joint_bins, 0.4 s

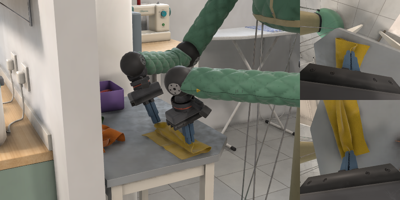R joints 28 14 -50 93 55 -97 -47, 623 82 50, -30 30 -91, 95 22 -24, 2. L joints 19 48 -42 108 65 -91 145, 575 285 51, -23 -20 -95, 94 21 -27, 1. Torso joints 891. Base. Camera 1019 1442 560, -25 -92 -30, -96 27 -2

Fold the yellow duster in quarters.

136 118 130 100 142 117 123 0 136 119 128 103 148 113 120 3 128 128 128 128
